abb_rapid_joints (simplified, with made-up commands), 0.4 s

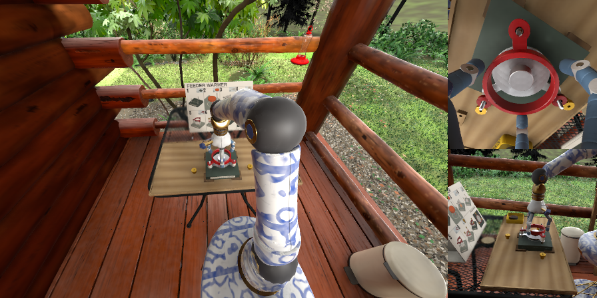R joints -6 19 3 104 -2 57 16, 492 61 827, 1 -1 -100, 99 -11 1, 105, tips 0 -61 147, 53 30 147, -52 30 147. Torso joints 353. Camera 19 137 1378, 67 -12 -73, -18 -98 0
MoveAbsJ [-5.9,18.7,3.0,103.7,-1.8,57.3,16.4], v10, fine, tool0;
g_MoveTo 105.1;
Set_thumb [0.0,-61.1,146.8];
Set_index [52.5,29.7,147.0];
Set_middle [-52.4,29.6,147.2];
Set_torso [353.1];

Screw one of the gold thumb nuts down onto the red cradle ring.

MoveAbsJ [-6.5,16.4,3.9,100.8,-1.9,62.4,14.7], v100, fine, tool0;
g_MoveTo 88.0;
Set_thumb [0.0,-47.1,146.9];
Set_index [43.6,24.8,147.0];
Set_middle [-43.5,25.7,147.1];
